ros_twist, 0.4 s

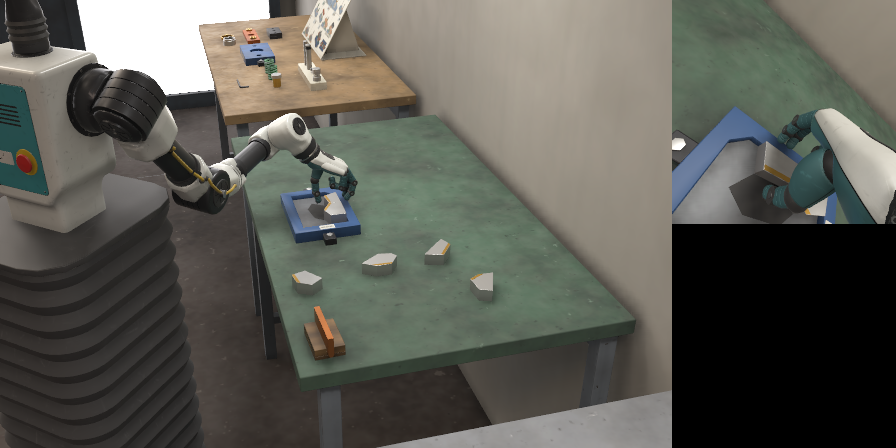R 610 -240 49, 0 0 -100, 69 -72 0, 56, tips 15 11 125, 24 82 125, 7 82 126, -10 40 61, -21 40 54. Base. Camera -918 -1071 918, 77 42 -48, 46 -89 -3

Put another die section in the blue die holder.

twist: {linear: {x: -0.034, y: -0.040, z: 0.058}, angular: {x: 0.00, y: 0.00, z: 0.27}}
gripper: {position: 0.057}
thumb: {thumb_x: 0.000, thumb_y: 0.000, thumb_z: 0.000}
index: {index_x: 0.000, index_y: 0.000, index_z: 0.000}
middle: {middle_x: -0.002, middle_y: -0.002, middle_z: 0.000}
ring: {ring_x: 0.000, ring_y: -0.001, ring_z: 0.004}
little: {little_x: 0.002, little_y: -0.004, little_z: 0.006}
cmd_vel: {linear: {x: 0.000, y: 0.000}, angular: {z: 0.000}}
